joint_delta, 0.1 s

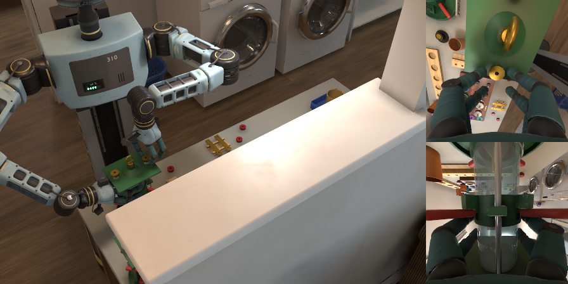R joints 80 49 -114 96 -4 46 -27, 414 -31 154, -16 95 -27, -99 -17 0, 67, tips 19 -41 130, 19 43 131, -19 39 131, -19 -37 131. L joints 93 29 -86 110 -85 94 -76, 396 45 240, 0 0 -100, -93 -38 0, 32, tips 18 24 131, 19 -24 131, -19 -23 131, -19 24 131. Torso joints 711. Base. Camera 1428 -197 1343, -64 29 -71, 42 91 -2

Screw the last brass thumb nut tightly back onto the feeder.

R493498503494503504492485t499532493i507450483m507453482r507545483 L505493489510502489784500t500500500i500500500m500500500r500500500 T503 B500500500
